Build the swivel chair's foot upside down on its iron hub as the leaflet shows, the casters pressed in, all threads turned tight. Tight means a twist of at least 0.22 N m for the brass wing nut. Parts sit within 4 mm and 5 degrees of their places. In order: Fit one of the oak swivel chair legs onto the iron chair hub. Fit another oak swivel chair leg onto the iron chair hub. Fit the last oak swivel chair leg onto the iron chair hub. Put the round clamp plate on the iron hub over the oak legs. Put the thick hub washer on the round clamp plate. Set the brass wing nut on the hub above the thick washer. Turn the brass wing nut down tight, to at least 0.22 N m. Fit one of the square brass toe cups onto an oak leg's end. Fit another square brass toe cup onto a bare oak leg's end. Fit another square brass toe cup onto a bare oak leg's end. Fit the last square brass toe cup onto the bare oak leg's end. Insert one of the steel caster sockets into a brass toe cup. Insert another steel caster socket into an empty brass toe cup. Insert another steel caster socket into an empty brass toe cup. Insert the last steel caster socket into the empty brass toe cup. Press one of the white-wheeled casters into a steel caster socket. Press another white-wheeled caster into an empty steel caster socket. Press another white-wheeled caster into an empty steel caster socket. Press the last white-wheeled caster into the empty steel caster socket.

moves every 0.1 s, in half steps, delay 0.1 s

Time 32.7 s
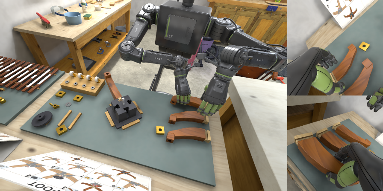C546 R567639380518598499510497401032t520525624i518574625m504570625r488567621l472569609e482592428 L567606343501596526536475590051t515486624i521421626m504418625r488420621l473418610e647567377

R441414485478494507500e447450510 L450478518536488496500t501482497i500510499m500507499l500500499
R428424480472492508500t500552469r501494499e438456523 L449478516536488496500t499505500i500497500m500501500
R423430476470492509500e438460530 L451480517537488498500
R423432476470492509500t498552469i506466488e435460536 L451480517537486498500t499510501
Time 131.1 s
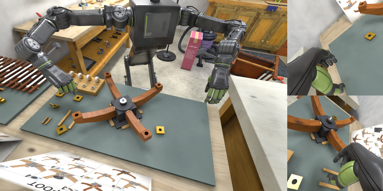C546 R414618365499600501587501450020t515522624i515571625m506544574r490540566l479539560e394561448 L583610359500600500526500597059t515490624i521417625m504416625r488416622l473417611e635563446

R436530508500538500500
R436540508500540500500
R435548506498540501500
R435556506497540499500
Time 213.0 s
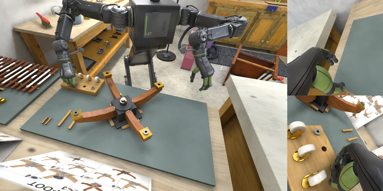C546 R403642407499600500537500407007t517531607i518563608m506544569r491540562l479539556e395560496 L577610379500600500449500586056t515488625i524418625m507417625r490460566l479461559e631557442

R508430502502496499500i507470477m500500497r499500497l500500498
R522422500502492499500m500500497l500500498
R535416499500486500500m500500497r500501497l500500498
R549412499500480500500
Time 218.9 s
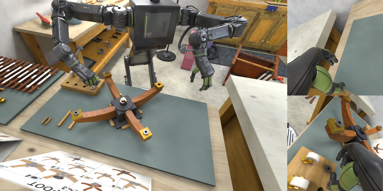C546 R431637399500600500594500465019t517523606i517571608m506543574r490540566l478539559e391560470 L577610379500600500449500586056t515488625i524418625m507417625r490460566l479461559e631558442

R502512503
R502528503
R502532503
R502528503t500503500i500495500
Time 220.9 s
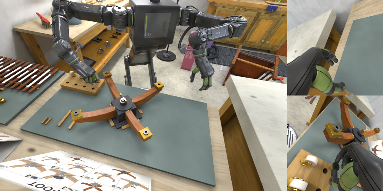C546 R432628399500600500594500466007t516531607i518563608m506543567r491540560l479540554e391560473 L577610379500600500449500586056t515488625i524418625m507417625r490460566l479461559e631558442

R544404498500486500500
R565418494500480500500
R587446492501474502500i507469476m500501498r500501498l500501498
R602472489503470501500
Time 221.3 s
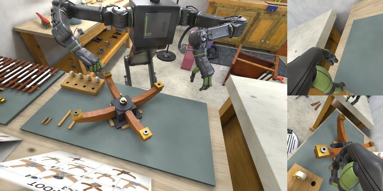C546 R445611397499600499598501480007t516532607i518563608m506544564r490540558l478541552e391560466 L577610379500600500449500586056t515488625i524418625m507417625r490460566l479461559e631558442

R608490491502468499500
R610498490499466498500t506529477m500501499r500502499
R611498491499466498500
R608498491500466500500
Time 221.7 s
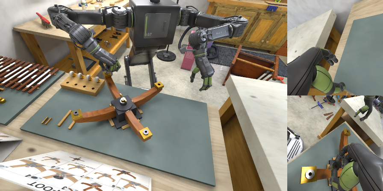C546 R469610394499600500600501505007t517532607i518563608m506545563r490542556l478542551e395564444 L577610379500600500449500586056t515488625i524418625m507417625r490460566l479461559e631558442

R608498491500466500500e547514387
R610498490499468498500
R608496491499468498500
R609498492500466500500
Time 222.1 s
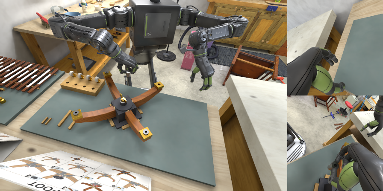C546 R492610391499600500596501529007t519532607i518564608m506545563r490543556l478542551e408568420 L577610379500600500449500586056t515488625i524418625m507417625r490460566l479461559e631558442

R608496491499466498500
R610496490499468498500
R610498490499468498500e610506423
R604498493500468500500e608500436
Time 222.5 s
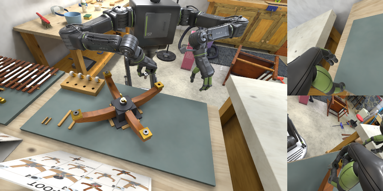C546 R516610389499600500585501552007t519532607i518564608m506545563r490543556l478542551e430570401 L577610379500600500449500586056t515488625i524418625m507417625r490460566l479461559e631557442

R582502495499474498500e588500456
R556508498499484498500
R526506500499492498500
hold
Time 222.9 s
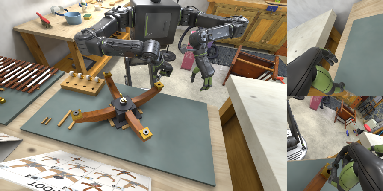C546 R529611387499600500577501564007t519533607i518564608m506545563r490543556l478542551e444571394 L577610379500600500449500586056t515488625i524418625m507417625r490460566l479461559e631557442

R498498501
R498498501
R500498500
R499506491497500495500
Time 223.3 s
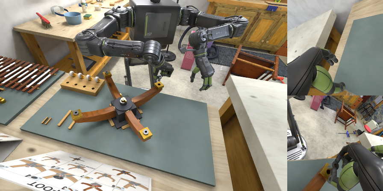C546 R529611387500600500577501564007t519533607i518564608m506545563r490543556l478542551e444571394 L577610379500600500449500586056t515488625i524418625m507417625r490460566l479461559e631557442

R499512484495500492500
R499510487496500493500
hold
hold
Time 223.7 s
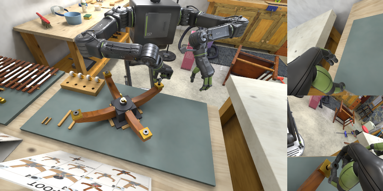C546 R529614384504600497577499564007t519533607i518564608m506545563r490543556l478542551e443573395 L577610379500600500449500586056t515488625i524418625m507417625r490460566l479461559e631557442

hold
R500500504496502500500
R502504506493502500500
R503506505
R502506503
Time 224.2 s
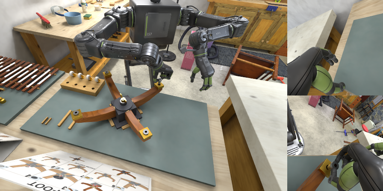C546 R529614385504600494578501563007t519533607i518564608m506545563r490543556l478542551e442573395 L577610379500600500449500586056t515488625i524418625m507417625r490460566l479461559e631557442

R501510502
R499512503
R499508503
hold
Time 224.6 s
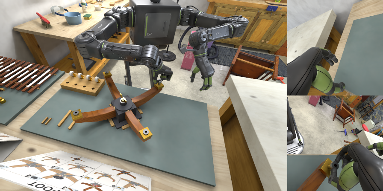C546 R529617385504600494577501563007t519533607i518564608m506545563r490543556l478542551e442574395 L577610379500600500449500586056t515488625i524418625m507417625r490460566l479461559e631557442

Rt502528478i507468475
hold
R501498502
R500510500
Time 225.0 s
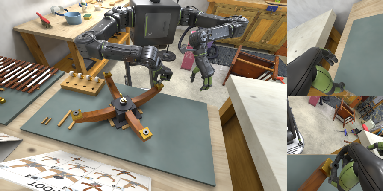C546 R529617385504600494577501563007t518533607i518564608m506545563r490543556l478542551e442574395 L577610379500600500449500586056t515488625i524418625m507417625r490460566l479461559e631557442

R500520500
R500520500
R499516503t502524486i505474483
R499508503t500509496i501490496
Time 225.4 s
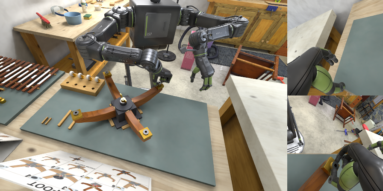C546 R529621384504600494578501563007t518533607i518564608m506545563r490543556l478542551e442576396 L577610379500600500449500586056t515488625i524418625m507417625r490460566l479461559e631557442

Rt500499500i500501500
Rt501497500i500503500
Rt501495500i500506500
Rt499489501i499510500m500499505r500500503l500498504
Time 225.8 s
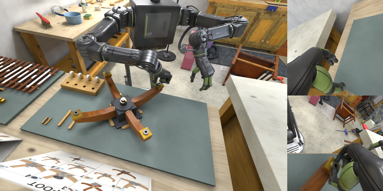C546 R529622384504600494578501563010t518530607i518565608m506545563r490543556l478542551e442576396 L577610379500600500449500586056t515488625i524418625m507417625r490460566l479461559e631557442

Rt499491501i498511500m500499506r500499504l500499503
Ri498509500m500500506r500498507l501498506
Rt499499499m500500506r500499504
R501488502i500499500m500499505r500500504l500500503
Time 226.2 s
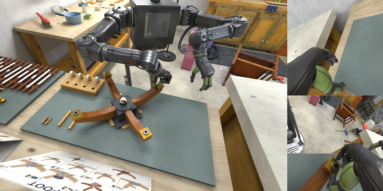C546 R529622385504600494577501563025t517521608i516576608m506544569r490541562l478539556e442576396 L577610379500600500449500586056t515488625i524418625m507417625r490460566l479461559e631557442

R499478503i501496500m500499504r500500502l500500502
R499474503r500500502
R499478503i500497500r500500502
R501484502r500500502l501500501
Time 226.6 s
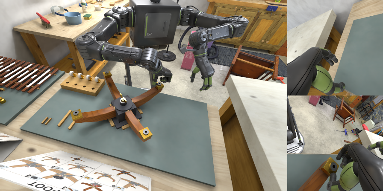C546 R529618385504600494577501563022t516521606i517573608m506543574r490541564l478539559e442575396 L577610379500600500449500586056t515488625i524418625m507417625r490460566l479461559e631557442

Rr500499501
hold
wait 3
R498500504
hold
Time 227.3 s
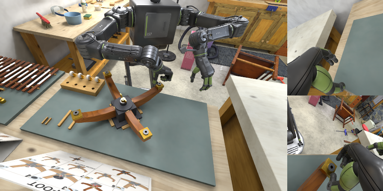C546 R530617385504600494577501563021t516522606i517572608m506543574r490540566l479539559e442574396 L577610379500600500449500586056t515488625i524418625m507417625r490460566l479461559e631557442

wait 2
Rt501500501i500501502
Rt501495508i498508510
Rt502484516i498520516
Rt501473515i499527513
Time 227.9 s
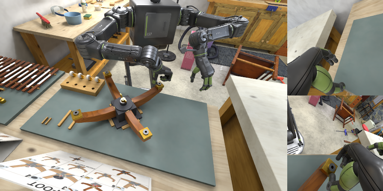C546 R529617385504600494577501563032t517516615i515582619m506543574r490540566l479539559e442574396 L577610379500600500449500586056t515488625i524418625m507417625r490460566l479461559e631557442

Rt498472508i501520506
Rt499483502i501513500
Rt498492499
hold
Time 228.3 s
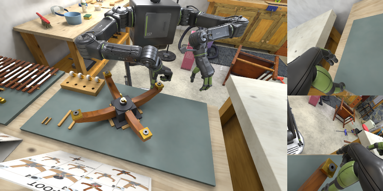C546 R529617385504600494577501563071t516488623i515606624m506543574r490540566l479539559e442574396 L577610379500600500449500586056t515488625i524418625m507417625r490460566l479461559e631557442

hold
R475492509500504500500t499512501i500489502
R447488517502510499500t500516502e444490524
R425486524502516499500t500515501i500487501e422486538
R416484528501518502500t500511500i500489500e414484548
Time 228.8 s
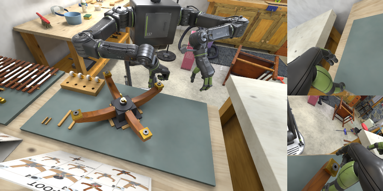C546 R522616387504600494581500559054t515500625i515595626m506543574r490540566l479539559e431573400 L577610379499600500449500586056t515488625i524418625m507417625r490460566l479461559e631557442

R414486529501520502500t500510500i500489500
R416488528503520501500t500512500i500489500
R415488526503518501500t500511500i500489500
R415490526503518501500t500509500i500489500
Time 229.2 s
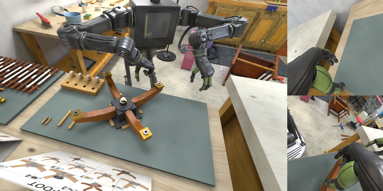C546 R503613393503600495588500547033t515514625i515581626m506543574r490540566l479539559e413570414 L577610379500600500449500586056t515488625i524418625m507417625r490460566l479461559e631558442

R416492528501520502500t500505499i500493499
R414494529501520502500t502525493i503475493m500500498r500500498l500500498
R416496528503518501500t500505499i500492499m500501500r499500500l499500500
R416498528503518501500t502521494i503478493m500500498r500500498l500500499
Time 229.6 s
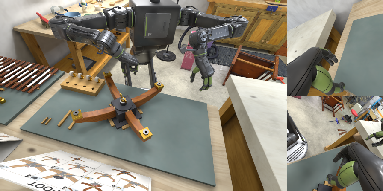C546 R484612398502600495594499533006t516531622i517561623m506543573r490540565l479539558e399567434 L577610379500600500449500586056t515488625i524418625m507417625r490460566l479461559e631558442

R416498528501518502500t499488503i498513503m500500502r500500501l500500501
R417498527501518502500
R417498527503520501500
R416498528504520502500
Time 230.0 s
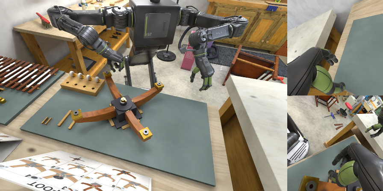C546 R466612404502600496598499520017t516525624i516569625m506543574r490540566l478539559e392562455 L577610379500600500449500586056t515488625i524418625m507417625r490460566l479461559e631558442

R415498526502518503500e492484588
R415500526501518502500e498486587
R417506527503520501500e502488584
R416512528503520501500
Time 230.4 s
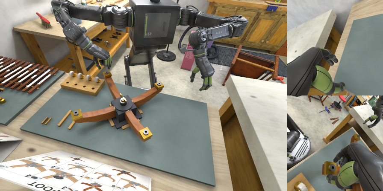C546 R447612410501600497600499505021t515521624i515572625m506543575r490540566l478539559e391558475 L577610379500600500449500586056t515488625i524418625m507417625r490460566l479461559e631558442

R418518524501518502500
R421526524501518502500
R422534523501516502500
R424538522501516502500
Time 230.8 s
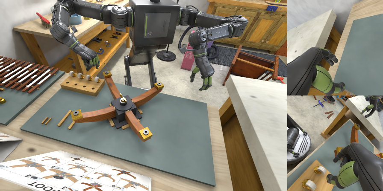C546 R429617415501600498600499491022t515521624i515572625m506543575r490540566l478539559e393556487 L577610379500600500449500586056t515488625i524418625m507417625r490460566l479461559e631558442

R426540521501518502500
R429540522501516502500
R436536519501514502500
R449528516501512502500
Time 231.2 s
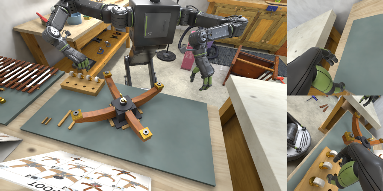C546 R412627420500600499598500479022t515521624i515572625m506543575r490540566l478539559e394557492 L577610379500600500449500586056t515488625i524418625m507417625r490460566l479461559e631558442

R472514508
R492502503
R503498501
hold
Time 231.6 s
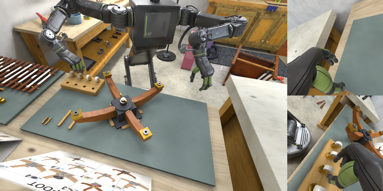C546 R407630422500600500597500475022t515521624i515572625m506543575r490540566l478539559e395557493 L577610379500600500449500586056t515488625i524418625m507417625r490460566l479461559e631558442

hold
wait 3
R504498500
hold
hold
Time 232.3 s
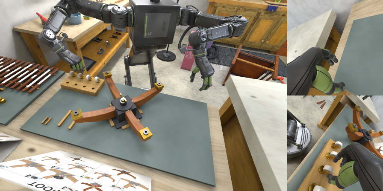C546 R407630422500600500597500475022t515521624i515572625m506543575r490540566l478539559e395557492 L577610379500600500449500586056t515488625i524418625m507417625r490460566l479461559e631558442

hold
R502512506500502500500
R502528511
R502532511
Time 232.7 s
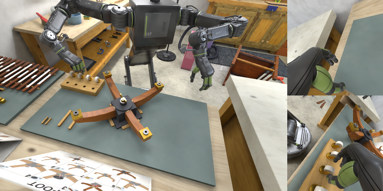C546 R407633423500600500597500475022t515521624i515572625m506543575r490540566l478539559e395557493 L577610379500600500449500586056t515488625i524418625m507417625r490460566l479461559e631558442

R502530506t500506500i500496500
R500526504502502499500
R501522502i500496500
R503512501500500500500t500504500i500496500
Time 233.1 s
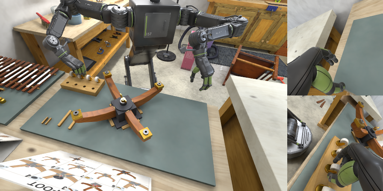C546 R407639424500600501596500474014t515527624i515568625m506543575r490540566l478539559e394559491 L577610379500600500449500586056t515488625i524418625m507417625r490460566l479461559e631558442

Rt500504500i500496500
R501498502t500504500i500496500
Rt500504500i500496500
Rt500504500i499500500
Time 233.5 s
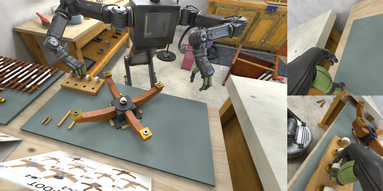C546 R407640424500600501597500474008t516531625i515565625m506543574r490540566l478539559e394559491 L577610379500600500449500586056t515488625i524418625m507417625r490460566l479461559e631558442

Rt500501500i500499500
Rt500508498i501492498m500500498r500500499l501500499
R502492499t501514495i503483495m500500497r500500497l501500497
R502472499t501519493i503480493m500500497
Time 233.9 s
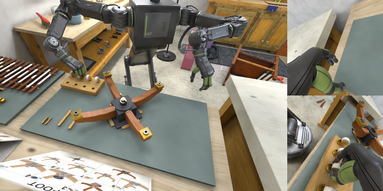C546 R407640424500600501597500474006t516532624i515564625m506543573r490540565l479539558e394559491 L577610379500600500449500586056t515488625i524418625m507417625r490460566l479461559e631558442

R503450501m500500497r500500497l501500497
R504434502t501519493i503480493m500500497r500500497l501500498
R506428498m500500497l500500498
R520430480500502500500m500500497r500500497l500500498
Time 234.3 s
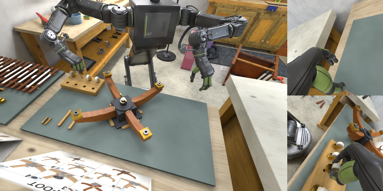C546 R408627424500600500597500474005t515533624i515563625m507544569r490540561l479539555e395556495 L577610379500600500449500586056t515488625i524418625m507417625r490460566l479461559e631558442

R538434459500506500500
R553438445500508500500m500500497r500501497l500501498
R561440435500508500500
R564440433500508500500m500500497l500501498
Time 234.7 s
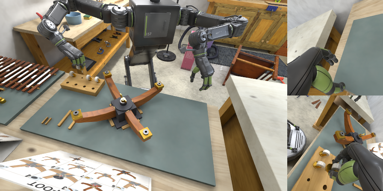C546 R418614412500600500595500469006t515533624i515563625m507544566r490540558l479540553e394554489 L577610379500600500449500586056t515488625i524418625m507417625r490460566l479461559e631558442

R564442433500508500500r499501499
R566448432500510500500
R569454430500510500500m500501498r500501499l500501499
R571466426500510500500
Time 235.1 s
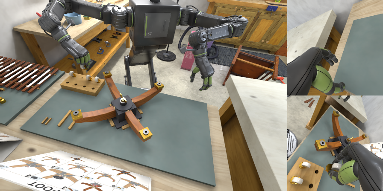C546 R432602397500600501593501463006t515533624i515563625m507544564r490541557l478541551e392554474 L577610379500600500449500586056t515488625i524418625m507417625r490460566l479461559e631558442

R574476422499512498500
R575486421499512498500r499502499
R574494422498512501500
R574498422498512501500
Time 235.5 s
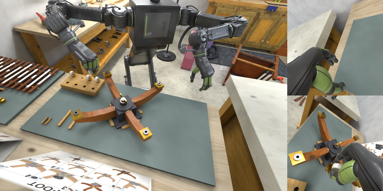C546 R447599379500600501589501455006t515533624i515563625m507545562r490543556l478542551e392560453 L577610379500600500449500586056t515488625i524418625m507417625r490460566l479461559e631558442

R574498422497512499500
R574496422497510499500
R574496422498510501500
R575496421500512500500e553526405
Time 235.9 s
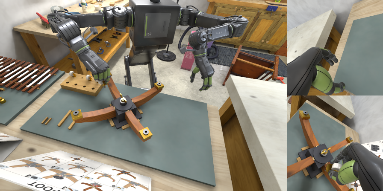C546 R463599362500600501585500448006t515533624i515563625m507545562r489543556l478542551e400568431 L577610379500600500449500586056t515488625i524418625m507417625r490460566l479461559e631558442

R575498421500512500500e561518409
R573496421498510501500e565510416
R574498422498510501500
R574498422498512501500
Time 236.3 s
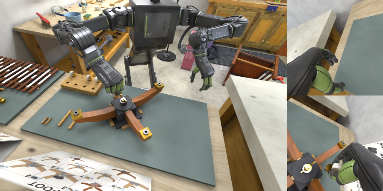C546 R479599344500600501581501441006t515533624i515563625m507545562r489543556l478542551e415571413 L577610379500600500449500586056t515488625i524418625m507417625r490460566l479461559e631558442

R574498422498512501500
R573498421498510501500
R573498421496510500500
R573498421497512502500
